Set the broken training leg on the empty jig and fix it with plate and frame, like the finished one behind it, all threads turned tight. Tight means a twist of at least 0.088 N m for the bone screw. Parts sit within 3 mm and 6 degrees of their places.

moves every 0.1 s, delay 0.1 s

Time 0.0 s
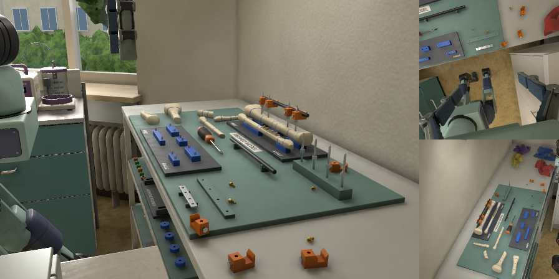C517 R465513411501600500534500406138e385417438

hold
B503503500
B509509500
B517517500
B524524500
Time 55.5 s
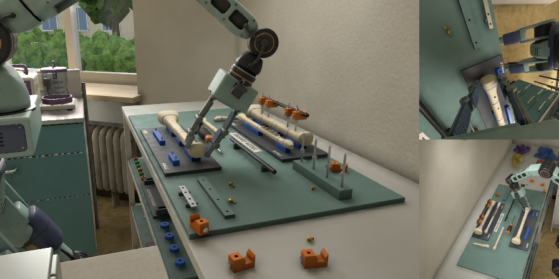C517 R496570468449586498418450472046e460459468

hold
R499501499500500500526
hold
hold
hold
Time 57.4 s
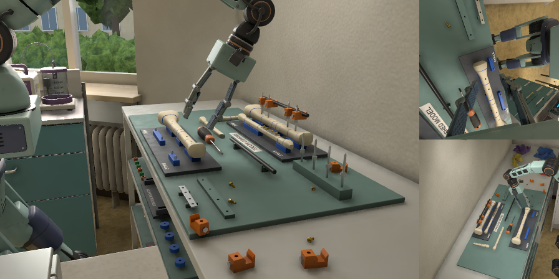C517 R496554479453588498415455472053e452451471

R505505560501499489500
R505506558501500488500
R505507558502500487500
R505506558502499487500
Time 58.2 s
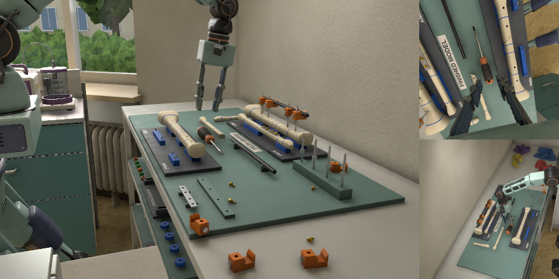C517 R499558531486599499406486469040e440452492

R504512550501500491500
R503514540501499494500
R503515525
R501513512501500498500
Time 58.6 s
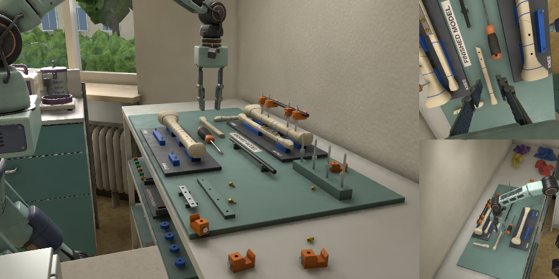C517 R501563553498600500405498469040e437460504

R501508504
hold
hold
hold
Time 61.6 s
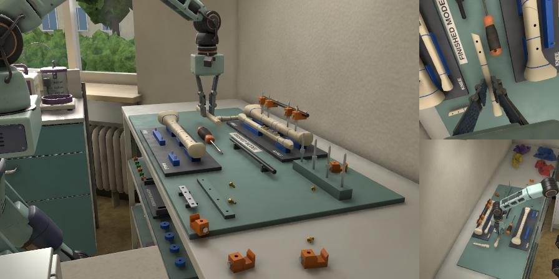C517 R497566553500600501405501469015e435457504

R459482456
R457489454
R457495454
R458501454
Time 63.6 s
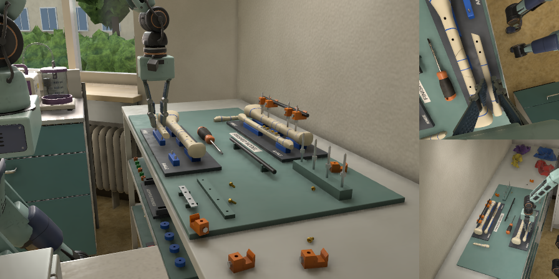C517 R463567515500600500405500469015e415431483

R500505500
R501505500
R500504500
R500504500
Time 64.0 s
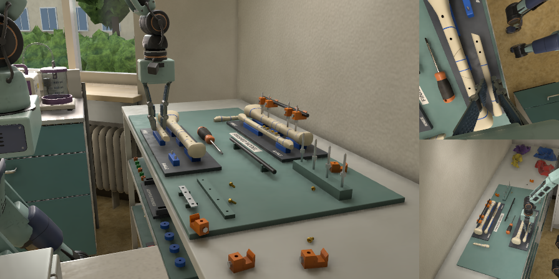C517 R463569515500600500405500469015e417432484

R500504500
R500503500
R500503500
R500503499
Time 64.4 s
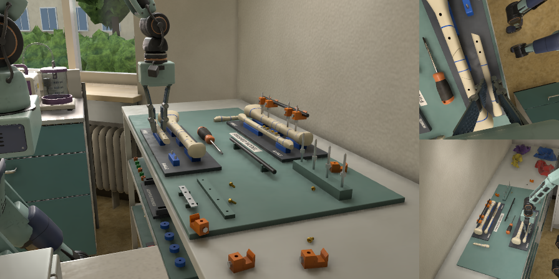C517 R463571515500600500405500469015e417432485

R500503500
R500503500
R500503500
R500502500
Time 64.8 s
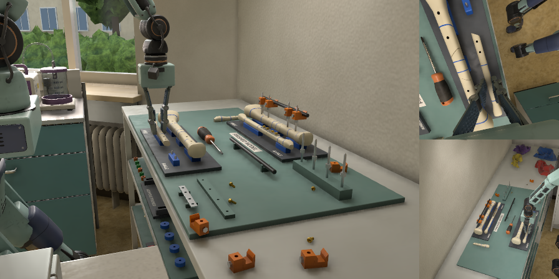C517 R463572515500600500405500469015e418433486

R500501500
hold
hold
R500500500
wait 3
R500500500500500500513
hold
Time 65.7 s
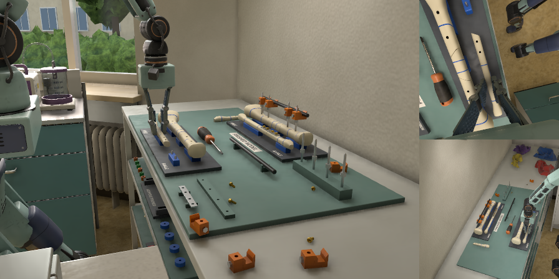C517 R464573515500600500405500469015e418433486

hold
hold
hold
hold
R500492500
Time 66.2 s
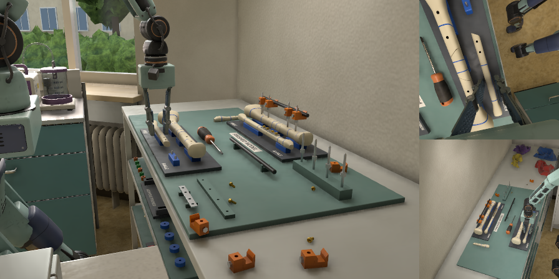C517 R464573515500600500405500469028e418433486

R500484500
R501478501500499499500
R504476505500498499512
R514477518501492499500
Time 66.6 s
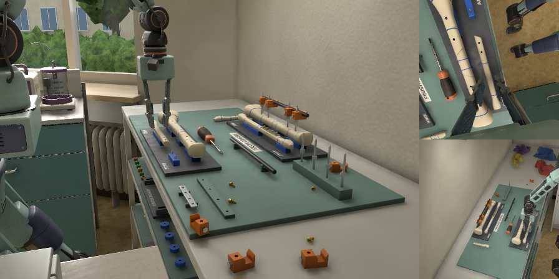C517 R464565515501600501405501468028e415430483

R526480532501484498500
R534488542500477496500
R537495547501471494500
R538500548501466493500
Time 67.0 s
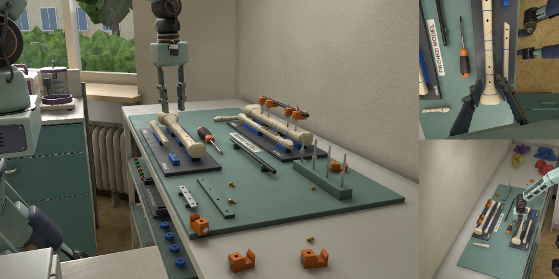C517 R475558530505600502418505444040e417432485

R539501548500463492500
R538502548499462491500
R538503548498460490500
R539503549497460489500
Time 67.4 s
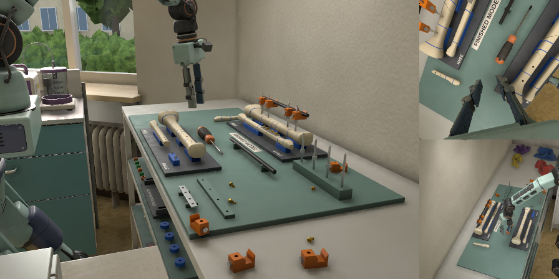C517 R491558551514599506461511408040e426442494

R539503548497463490500
R538503549497465490500
R537506546496469491500
R534509542497475492500
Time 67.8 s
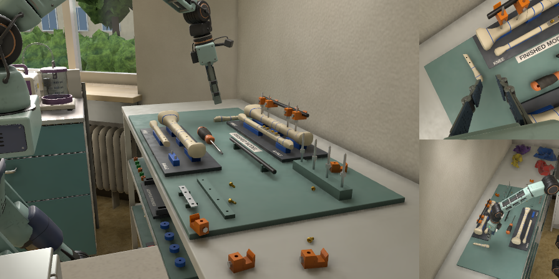C517 R508559572523597510516507401040e436457502

R529513536498482494500
R519514523499490496500
R509513512500495497500
R503507505
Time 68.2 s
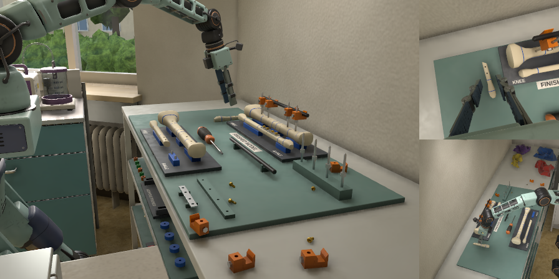C517 R518565585527595512538501408040e443479510

R501502502
hold
hold
hold
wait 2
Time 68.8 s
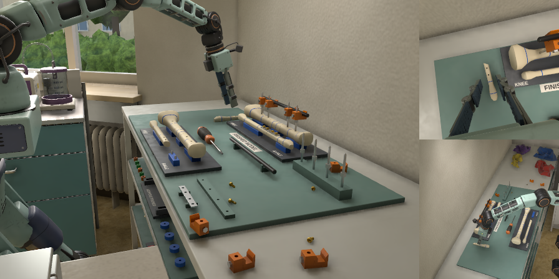C517 R518566586528595513539501408040e443480511

R500508500
R500517501500501500500
R500525501
R500526501
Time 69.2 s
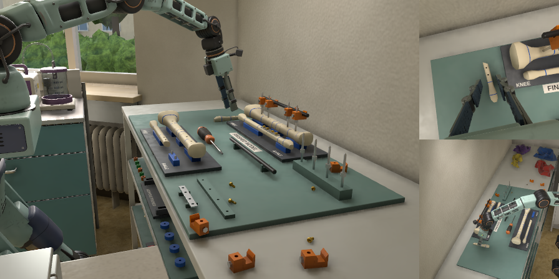C517 R518571586528595513538501408040e444482511

R500521500
R500514500500500500500
R500507500
hold
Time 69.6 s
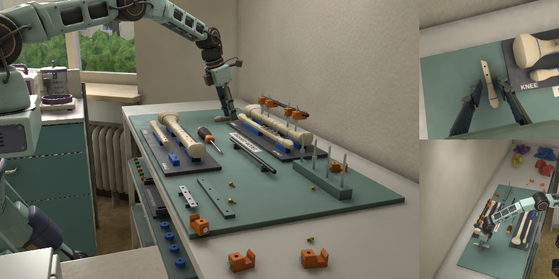C517 R518579586528595513538501408040e444487512

hold
R500500500500500500467
R500500500
hold
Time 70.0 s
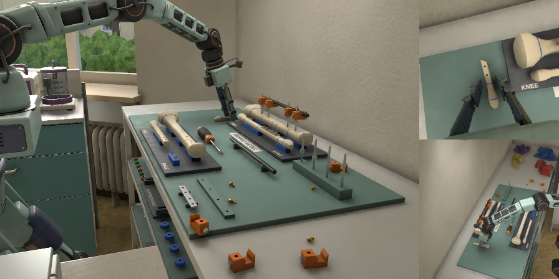C517 R518579586528595513538501408036e444488512

hold
hold
hold
hold
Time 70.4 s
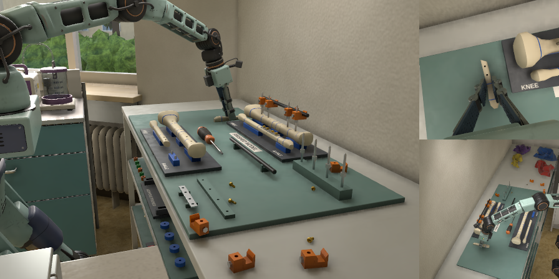C517 R518579586528595513538501408015e444488512

hold
R499491500
R498482497500499500500
R494474484499496501500
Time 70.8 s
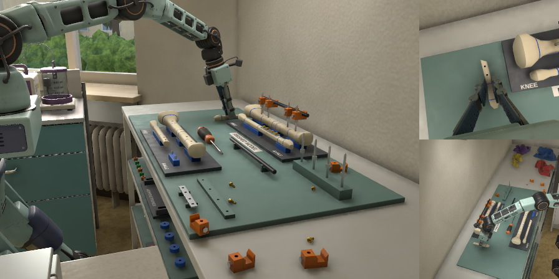C517 R518576586529595513538501408015e444487512

R489474468498493501500
R484478456498489502500
R481485448498485503500
R480492445497481503500
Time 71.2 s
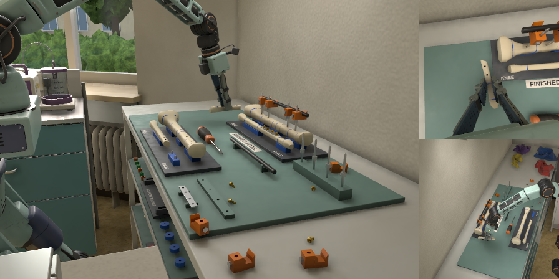C517 R513566571526595515550500413015e442465503

R479494443497479503500
R479495444497478503500
R480496444497476504500
R480496444498474504500
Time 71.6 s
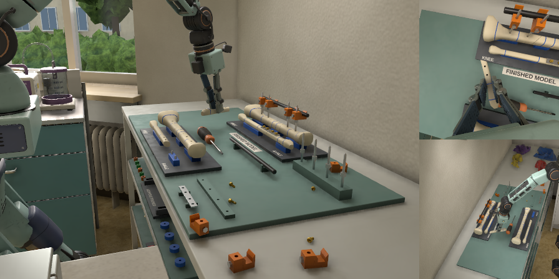C517 R505563546518597518575498434015e442447484

R480495444499474503500
R479495443500474502500
R479496444501474502500
R480496444501474502500
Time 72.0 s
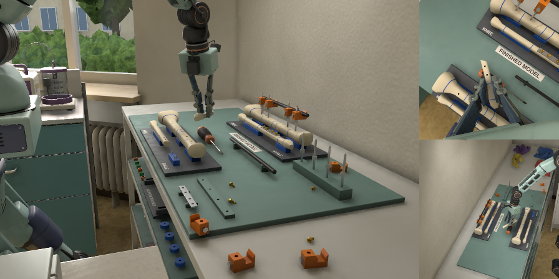C517 R496561522508597523594500467015e442438462

R481495445501475502500
R480495445502476501500e491495449
R480496445503478501500e488497451
R481497445503480501500
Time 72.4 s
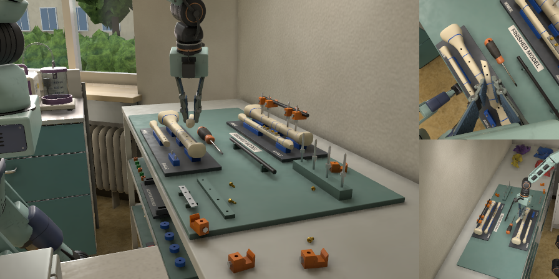C517 R488559497499596527600500504015e438434439

R481500446503482501500
R483507452502486500500
R486513461502490500500
R492515477501494500500
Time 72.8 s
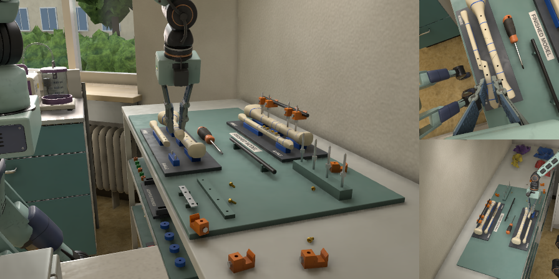C517 R480561475492595530596499527015e432433422

R497514489
R499509497
hold
hold
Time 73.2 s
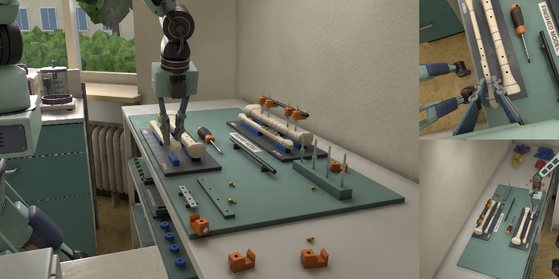C517 R479565471491595530595499531015e433436417

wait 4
R500501500
R500503500
R500504501
R499504501500499501500
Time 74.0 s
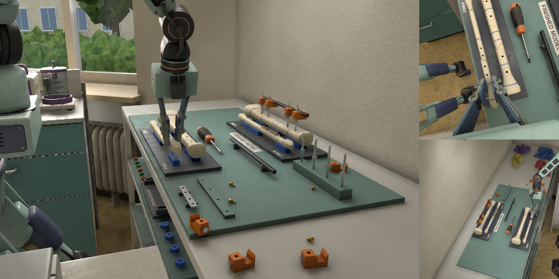C517 R479566470491595530595499531015e433436417

R499504501
R500504500500500500500
R500504501
R499505502
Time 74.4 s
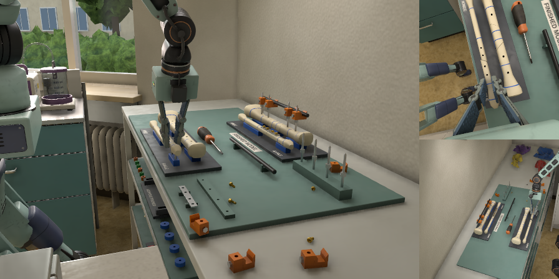C517 R478568471490595530595500531015e435437417

R499505502
R500504501
R500503500
R500503500
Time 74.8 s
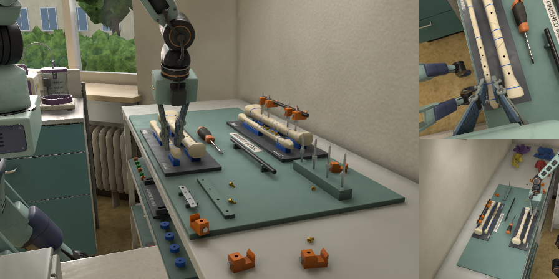C517 R478570471490595530595500531015e436438417

R499503500
R500503500
R500503500
R500503500
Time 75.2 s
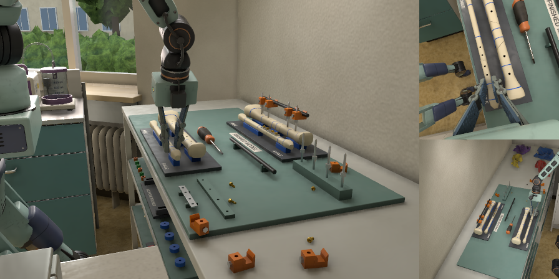C517 R478571472490595530595500531015e437439417

R500503500
hold
R500500500
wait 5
R500500500500500500513
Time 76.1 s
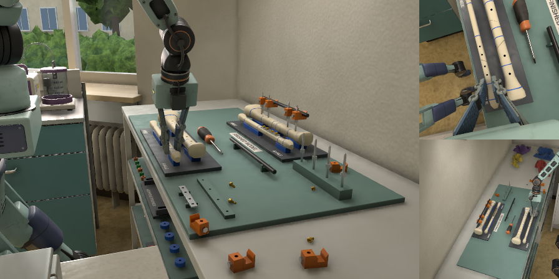C517 R478572472490595530595500531015e438439417

hold
hold
hold
hold
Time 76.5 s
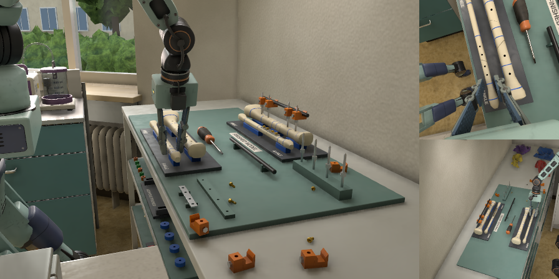C517 R478572472490595530595500531028e438439417

hold
R500491500
R500482499500500500509
R500475496
R502473489499500500500
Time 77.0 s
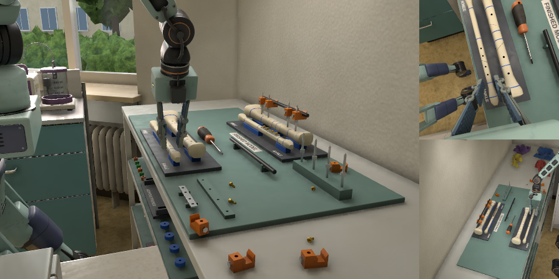C517 R478567471491595530595500531028e435437417

R507478472496500499500
R512486454493500498500
R514498444491500497500
R514507440489500496500
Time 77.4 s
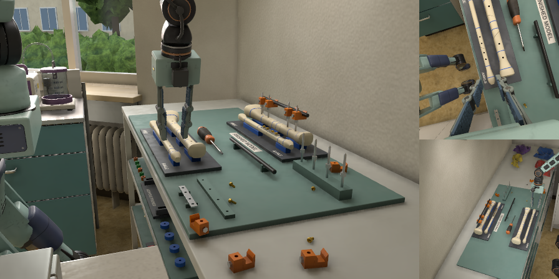C517 R482559456493597522595499531037e426432418

R514512441488500496500
R515515441488500497500
R513517449490500497500
R511518457492500497500
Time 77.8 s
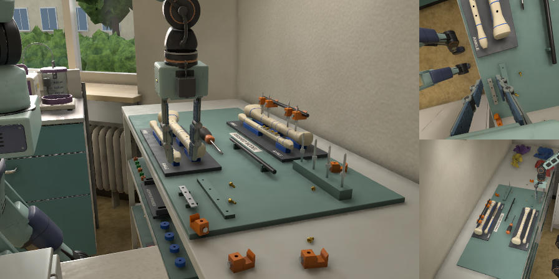C517 R488564431498600507595500531037e427433416

R507517471495500498500
R504514484497500499500
R501508494
hold
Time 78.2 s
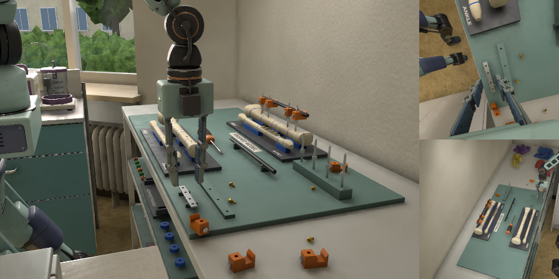C517 R491571420500600501595499531037e431436413

hold
hold
hold
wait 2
R500509501
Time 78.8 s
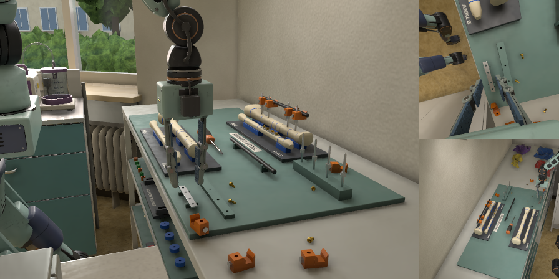C517 R491571420501600500595499531037e431436413

R501518501
R501519500
R500514499
R499508500
